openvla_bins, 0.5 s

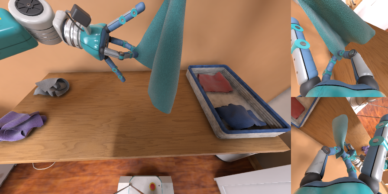R 53 -195 137, -10 66 74, -99 -2 -12, 0, tips 0 -5 121, 98 0 106, 0 9 122, -97 0 107. L -29 -118 283, 94 22 25, 1 74 -67, 0, tips 0 2 120, 98 0 107, 0 -12 123, -99 0 106. Base. Head 0 48. Camera 354, 0 -67 -74

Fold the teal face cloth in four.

124 125 127 134 90 80 0 128 128 128 128 128 128 128 128 128 128 128 128 131 129 130 128 135 122 0 128 128 128 128 128 128 128 128 128 128 128 128 128 128 128 128 128
